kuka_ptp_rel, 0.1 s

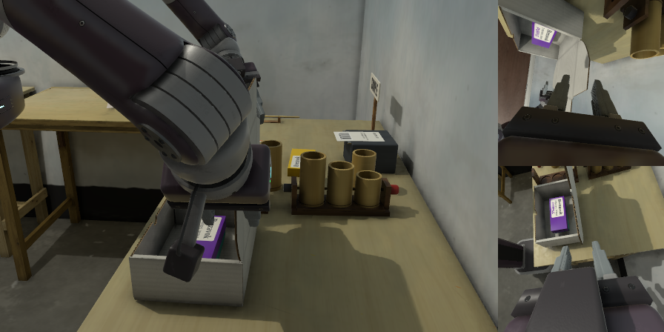R joints 16 64 8 49 -136 -78 56, 595 -183 995, 0 70 -71, 100 2 2, 40. L joints 23 34 46 59 -111 -64 42, 564 200 997, 37 -75 -54, 91 41 6, 40. Torso joints 756. Base. Camera 673 -642 1232, -12 92 -37, 99 12 0

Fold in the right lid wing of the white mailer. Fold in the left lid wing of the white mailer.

R: PTP_REL {A1 -0.01, A2 -0.07, A3 0.04, A4 0.07, A5 0.01, A6 0.04, A7 -0.03}
L: PTP_REL {A1 -1.07, A2 6.15, A3 -5.94, A4 -5.61, A5 -6.56, A6 -4.99, A7 4.11}
